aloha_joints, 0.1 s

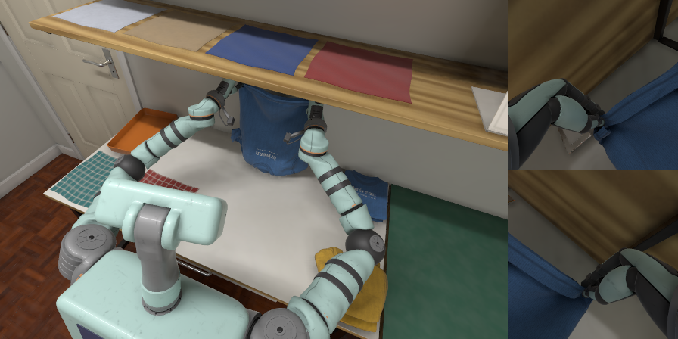R joints 91 49 -48 84 2 -44 92, 768 -110 1185, 93 20 -32, 32 7 95, 0, tips 10 32 104, 18 41 105, 3 43 106. L joints 83 45 -32 85 5 -40 74, 768 141 1184, 93 -19 -32, -31 7 -95, 0, tips 12 -33 104, 18 -42 106, 4 -39 105. Torso joints 147. Base. Camera 7 -189 1641, 64 22 -74, 38 -92 5
[1.442, 0.791, -0.560, 1.478, 0.095, -0.694, 1.283, 0.00, 0.012, -0.033, 0.104, 0.018, -0.042, 0.106, 0.004, -0.039, 0.105, 1.592, 0.851, -0.833, 1.464, 0.030, -0.776, 1.605, 0.00, 0.010, 0.032, 0.104, 0.018, 0.041, 0.105, 0.003, 0.043, 0.106, 0.147, 0.000, 0.000, 0.000]

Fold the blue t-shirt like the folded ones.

[1.476, 0.749, -0.564, 1.357, 0.039, -0.605, 1.269, 0.00, 0.019, -0.072, 0.079, 0.014, -0.014, 0.088, 0.005, -0.026, 0.096, 1.613, 0.801, -0.832, 1.342, -0.034, -0.690, 1.602, 0.00, 0.019, 0.070, 0.080, 0.015, 0.015, 0.088, 0.004, 0.028, 0.096, 0.147, 0.000, 0.000, 0.000]
